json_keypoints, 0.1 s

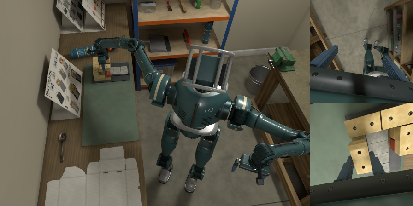R -214 -716 143, 1 1 -100, -90 -44 -1, 38. L 353 297 377, 0 0 -100, 0 -100 0, 110. Base. Camera 903 32 1478, -57 -18 -80, -33 94 2
{"right": {"points": [-215.4, -717.0, 263.3, -188.2, -703.2, 143.6, -240.6, -728.8, 143.0]}, "left": {"points": [353.6, 297.1, 496.7, 353.5, 232.0, 376.7, 353.5, 362.0, 376.6]}, "base": [0.0, 0.0, 0.000]}

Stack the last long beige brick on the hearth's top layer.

{"right": {"points": [-215.1, -717.4, 262.1, -192.3, -706.1, 142.3, -235.5, -727.5, 141.8]}, "left": {"points": [353.6, 297.0, 496.5, 353.4, 232.0, 376.6, 353.5, 362.0, 376.5]}, "base": [-0.2, 0.0, 0.000]}
